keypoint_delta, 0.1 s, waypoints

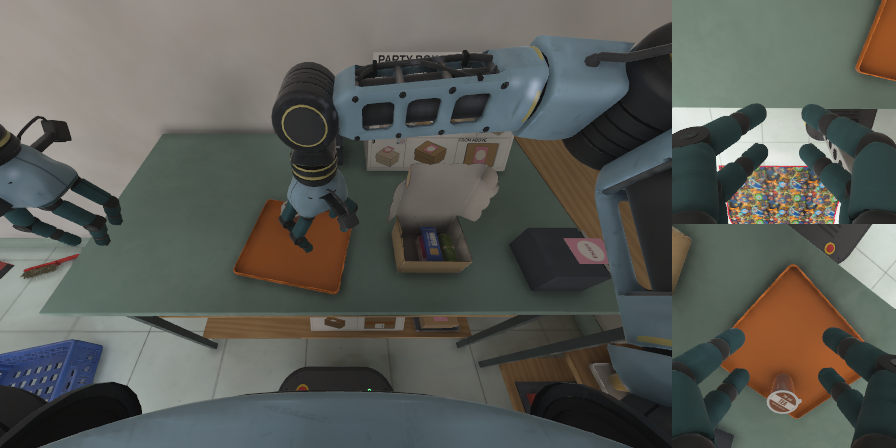R -26 356 244, 1 100 0, -83 1 -55, 58, tips 19 -37 131, 19 37 131, -19 37 131, -19 -38 131. L -366 300 206, 0 100 0, 100 0 0, 26, tips 19 21 131, 19 -21 131, -19 -21 131, -19 21 131. Base. Head 0 54. Camera 511, 0 81 58, 100 0 0

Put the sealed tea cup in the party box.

R461510540490500503506500497t500500500i500500500m500499500r500500500 L500500500505500500496500500t500500500i500500500r500500500 B500501500 E501500
